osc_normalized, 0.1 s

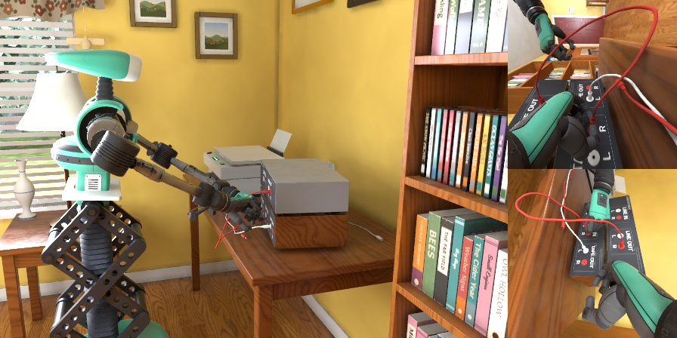R 481 -353 874, 62 -33 -71, 58 80 13, 10, tips 18 29 107, 17 66 107, 7 43 74, -10 40 66, -21 39 60. L 584 -134 817, 77 -27 -58, 17 96 -23, 2, tips 18 -34 106, 19 -57 108, 7 -45 63, -10 -43 57, -22 -42 51. Base. Camera 47 -1669 1380, 30 93 -22, 95 -31 0

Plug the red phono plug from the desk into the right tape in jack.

[0.000, 0.000, 0.000, 0.000, 0.000, 0.000, 0.78, 0.000, 0.000, 0.000, 0.000, 0.000, 0.000, 0.000, 0.000, 0.000, 0.000, 0.000, 0.000, 0.000, 0.000, 0.000, 0.006, -0.002, 0.000, 0.000, 0.000, 0.000, 1.00, 0.000, 0.000, 0.000, 0.000, 0.000, 0.000, 0.000, 0.000, 0.000, 0.000, 0.000, 0.000, 0.000, 0.000, 0.000, 0.000, 0.000, 0.000]
